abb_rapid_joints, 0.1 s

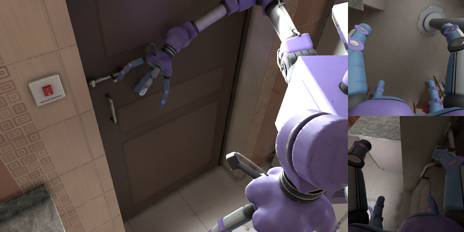R joints -14 114 114 -32 23 -109, 625 -334 1159, 62 55 -57, 19 -80 -57, 195, tips 0 -110 179, 90 6 184, 0 109 179, -109 0 179. L joints 24 146 122 -64 105 -106, 328 364 1351, 0 0 -100, 0 -100 0, 195, tips 0 110 179, 110 0 179, 0 -110 179, -110 0 179. Camera 518 588 1894, -3 -72 -69, -100 3 0
T_ROB_R: MoveAbsJ [-14.2,113.5,114.0,-31.6,22.7,-108.8], vmax, fine, tool0;
T_ROB_R: g_MoveTo 195.4;
T_ROB_R: Set_thumb [0.0,-109.8,178.9];
T_ROB_R: Set_index [89.7,5.8,183.5];
T_ROB_R: Set_middle [0.0,109.5,178.9];
T_ROB_R: Set_ring [-109.5,0.0,178.9];
T_ROB_L: MoveAbsJ [24.3,145.8,122.3,-63.9,105.1,-105.6], vmax, fine, tool0;
T_ROB_L: g_MoveTo 195.4;
T_ROB_L: Set_thumb [0.0,109.8,178.8];
T_ROB_L: Set_index [109.9,0.0,178.8];
T_ROB_L: Set_middle [0.0,-109.9,178.8];
T_ROB_L: Set_ring [-109.9,0.0,178.8];

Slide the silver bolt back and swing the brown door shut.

T_ROB_R: MoveAbsJ [-11.6,106.8,114.4,-48.8,27.1,-97.2], vmax, fine, tool0;
T_ROB_R: Set_thumb [0.0,-109.6,178.9];
T_ROB_R: Set_index [97.7,3.8,182.5];
T_ROB_R: Set_middle [0.0,109.3,179.0];
T_ROB_R: Set_ring [-109.3,0.0,179.0];
T_ROB_L: MoveAbsJ [24.3,145.9,122.3,-63.9,105.0,-105.6], vmax, fine, tool0;
